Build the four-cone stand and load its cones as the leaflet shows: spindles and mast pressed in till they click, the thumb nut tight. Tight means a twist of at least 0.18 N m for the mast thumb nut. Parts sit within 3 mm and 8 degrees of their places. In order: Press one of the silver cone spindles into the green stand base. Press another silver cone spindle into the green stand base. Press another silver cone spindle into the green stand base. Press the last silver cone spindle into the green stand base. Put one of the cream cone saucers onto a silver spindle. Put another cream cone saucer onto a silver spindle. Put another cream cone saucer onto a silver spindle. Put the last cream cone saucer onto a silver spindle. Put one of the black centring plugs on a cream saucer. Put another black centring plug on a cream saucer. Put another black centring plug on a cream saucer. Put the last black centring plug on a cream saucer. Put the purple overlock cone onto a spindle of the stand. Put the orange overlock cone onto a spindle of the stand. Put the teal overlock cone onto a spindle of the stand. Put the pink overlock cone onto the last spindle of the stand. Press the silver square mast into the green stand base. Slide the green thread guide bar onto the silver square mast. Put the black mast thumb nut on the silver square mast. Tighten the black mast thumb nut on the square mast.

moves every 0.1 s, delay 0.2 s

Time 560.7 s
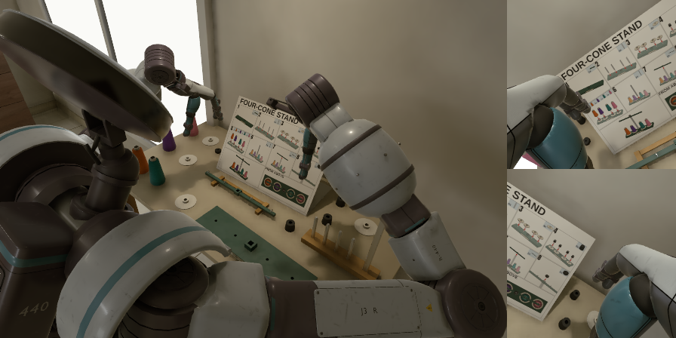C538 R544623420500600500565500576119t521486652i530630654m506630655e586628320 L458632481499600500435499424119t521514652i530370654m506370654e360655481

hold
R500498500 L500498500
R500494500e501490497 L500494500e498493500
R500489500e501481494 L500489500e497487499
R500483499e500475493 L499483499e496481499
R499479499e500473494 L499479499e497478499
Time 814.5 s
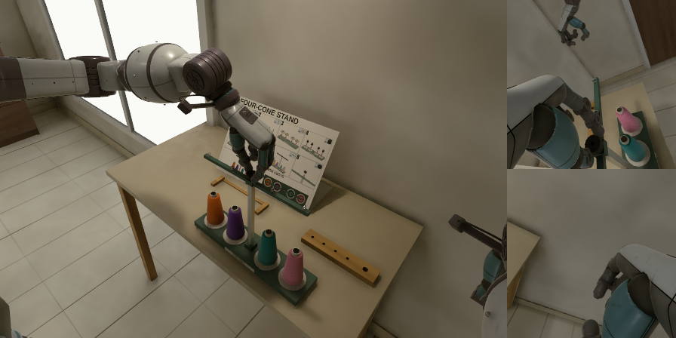C538 R613634333500600500580500561020t524530633i525587635m509554593e528564224 L498619400500600500409500541000t507456653i538426655m509445587e382589473

L500501500t505507500i494493500
Lt513509500i487491500
Lt516508500i484493500
Lt513504500i489498500
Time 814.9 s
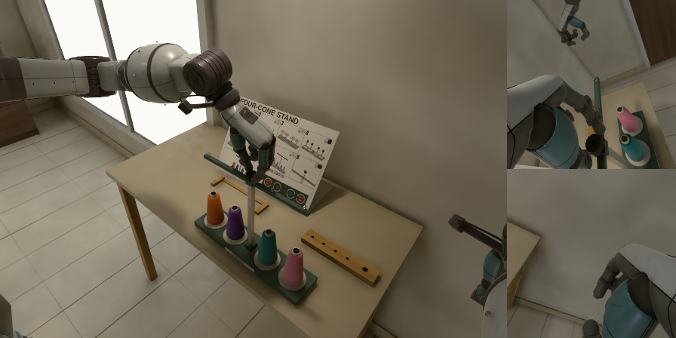C538 R613634334500600500580500561020t524530633i525587635m509554593e528564224 L498619401500600500409500541005t505459653i539422654m509445587e382589473

Lt507497499i495505499
Lt503490498i499511498
Lt502488498i501512498
Lt499489498
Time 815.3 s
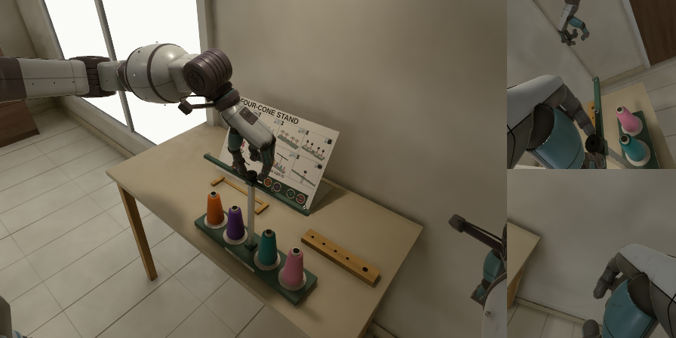C538 R613634334500600500580500561020t524530633i525587635m509554593e528564224 L498620400500600500409500541012t522464653i524419654m509445587e382589473

Lt498489498i503510498
Lt496489497i504511497
Lt496488497i506511497
Lt496487498i506512497
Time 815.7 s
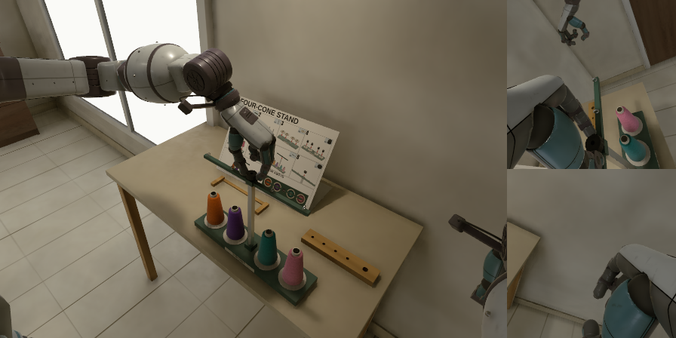C538 R613634334500600500580500561020t524530633i525587635m509554593e528564224 L498619400500600500409500541010t520463653i525420655m509445587e382589473

Lt496486498i505513497
Lt497486498i504513497
Lt499486498i502514497
Lt500487498i500513497
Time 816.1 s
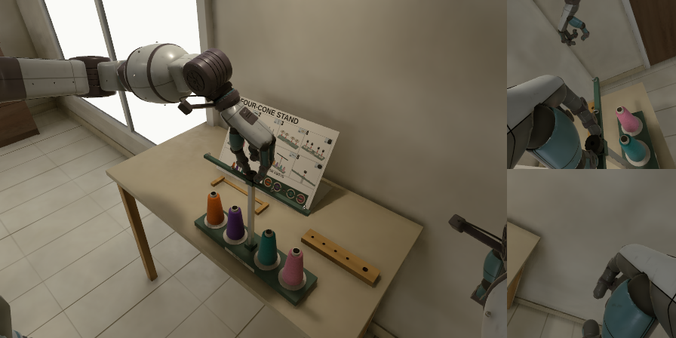C538 R613634334500600500580500561020t524530633i525587635m509554593e528564224 L498619400500600500409500541005t511459653i534423655m509445587e382589473

Lt496498500i503502500
Lt495501500i504499500
Lt497503500i503497500
Lt502506500i497494500
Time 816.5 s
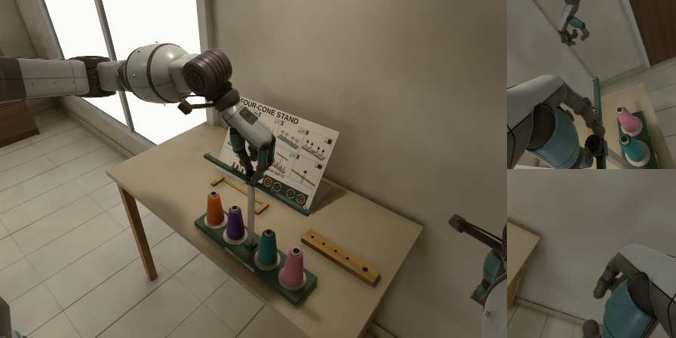C538 R613634333500600500580500561020t524530633i525587635m509554593e528564224 L498619400500600500409500541000t505455653i540426655m509445587e382589473

Lt510509500i490492500
Lt516509500i485492500
Lt515505500i487496500
Lt509499499i492502499
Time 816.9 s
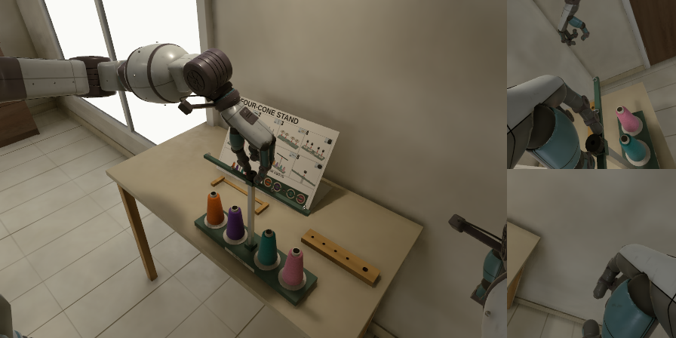C538 R613634334500600500580500561020t524530633i525587635m509554593e528564224 L498620401500600500409500541010t510462653i534419655m509445587e382589473

Lt504492499i498508499
Lt501488498i500512498
Lt499489498i501511498
Lt498490498i502511498
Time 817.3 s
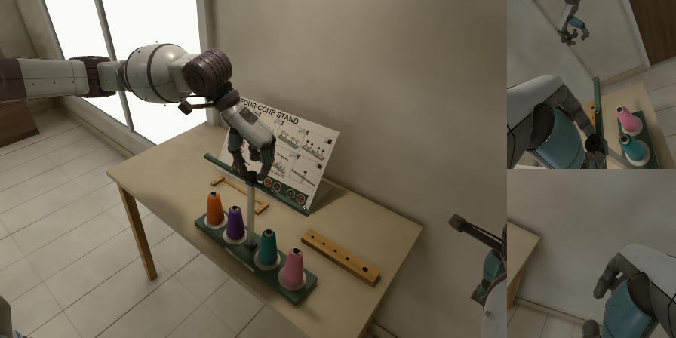C538 R613634334500600500580500561020t524530633i525587635m509554593e528564224 L498620400500600500409500541011t522463653i524419654m509445587e382589473

Lt498489497i504511497
Lt496488498i505511497
Lt496487498i506512497
Lt496486498i506512497
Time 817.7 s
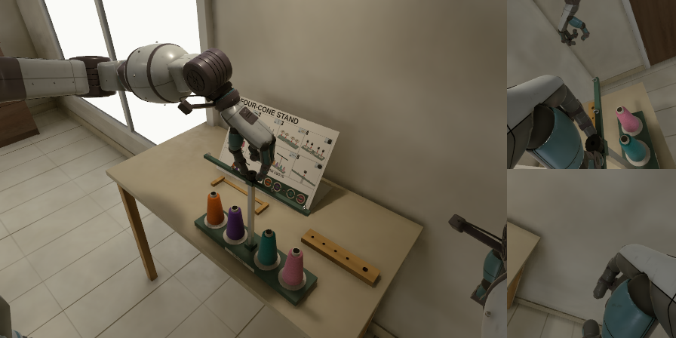C538 R613634334500600500580500561020t524530633i525587635m509554593e528564224 L498619400500600500409500541010t519463653i526420655m509445587e382589473

Lt497486498i504513497
Lt498486498i502514497
Lt500487498i501513497
Lt496497500i503503500
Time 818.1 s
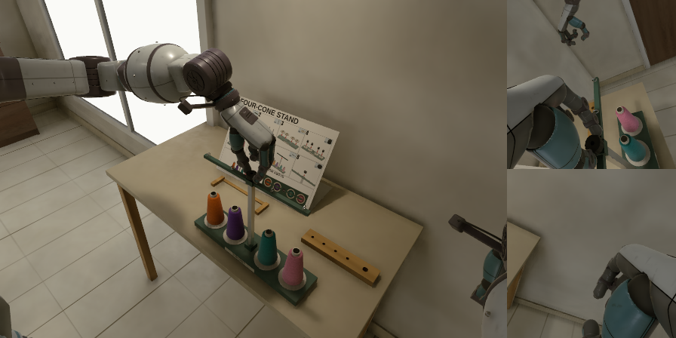C538 R613634334500600500580500561020t524530633i525587635m509554593e528564224 L498619400500600500409500541003t510458653i535424655m509445587e382589473

Lt496500500i504500500
Lt496502500i504499500
Lt500505500i500496500
Lt507508500i493493500
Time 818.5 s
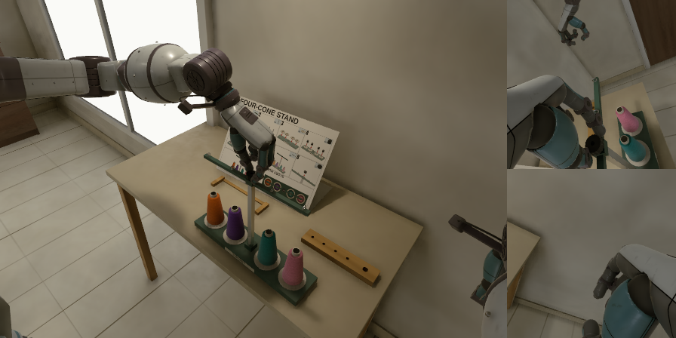C538 R613634334500600500580500561020t524530633i525587635m509554593e528564224 L498619400500600500409500541000t504456653i541426655m509445587e382589473

Lt514509500i486491500
Lt516507500i485493500
Lt511502499i490499499
Lt506495499i496506499
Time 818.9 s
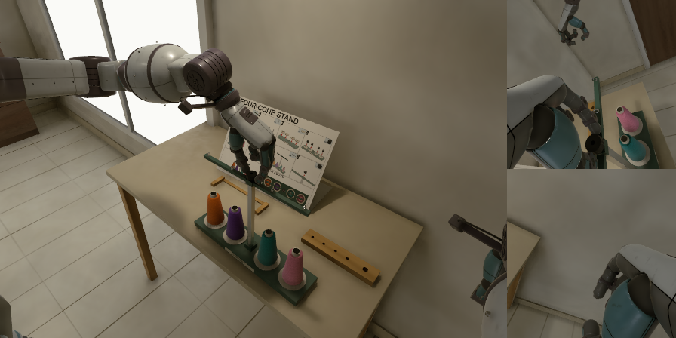C538 R613634334500600500580500561020t524530633i525587635m509554593e528564224 L498620400500600500409500541014t517465653i528416655m509445587e382589473

Lt502489498i499511498
Lt501488498i500512498
Lt499489498i502511498
Lt497489498
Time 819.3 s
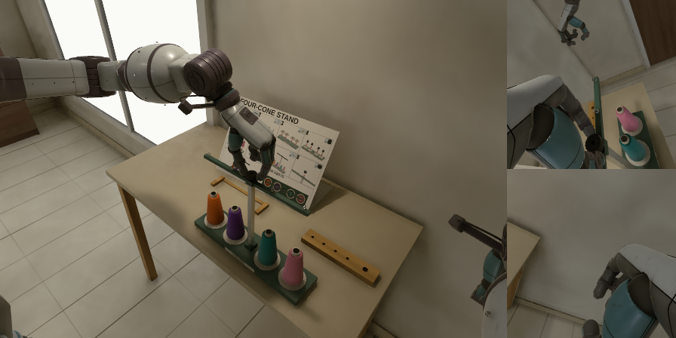C538 R613634334500600500580500561020t524530633i525587635m509554593e528564224 L498620400500600500409500541010t522463653i523420654m509445587e382589473

Lt497489498i505511497
Lt496488498i506512497
Lt496487498i506512497
Lt496486498i505513497
